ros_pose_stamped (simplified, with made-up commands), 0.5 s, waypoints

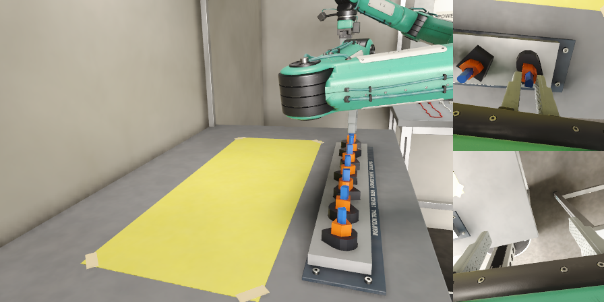R 480 -346 266, 0 0 -100, 0 -100 0, 110. L 409 -7 81, 0 0 -100, -1 -100 0, 20. Base. Camera 309 1012 326, 43 -86 -29, -90 -43 -5
right_pose: {position: {x: 0.4803, y: -0.3457, z: 0.2663}, orientation: {x: -1.000, y: 0.000, z: 0.001, w: 0.000}}
right_gripper: {position: 0.1100}
left_pose: {position: {x: 0.4094, y: -0.0073, z: 0.0810}, orientation: {x: -1.000, y: 0.004, z: -0.002, w: 0.001}}
left_gripper: {position: 0.0197}
base: {forward: 0.0000, left: 0.0000, turn_left: 0.000}

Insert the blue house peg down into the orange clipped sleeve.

right_pose: {position: {x: 0.4802, y: -0.3457, z: 0.2664}, orientation: {x: -1.000, y: 0.000, z: 0.001, w: 0.000}}
left_pose: {position: {x: 0.4087, y: -0.0080, z: 0.1768}, orientation: {x: -1.000, y: 0.004, z: -0.003, w: -0.002}}
left_gripper: {position: 0.0698}
base: {forward: -0.0001, left: -0.0001, turn_left: 0.000}
